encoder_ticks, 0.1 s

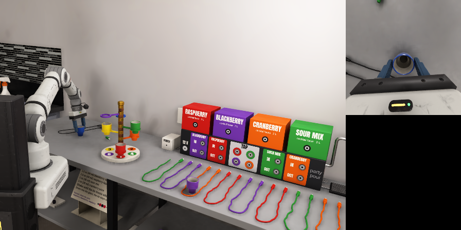R joints -1 61 60 -9 64 -57, 748 -20 907, -8 -15 -99, -88 47 0, 59. Torso joints 558. Base. Camera -1110 -522 1518, 97 -5 -26, -4 -100 5
2035,2747,2725,1941,2779,1405,59,558,0,0,2048

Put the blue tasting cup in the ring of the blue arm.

2035,2747,2725,1941,2779,1405,47,558,0,0,2048
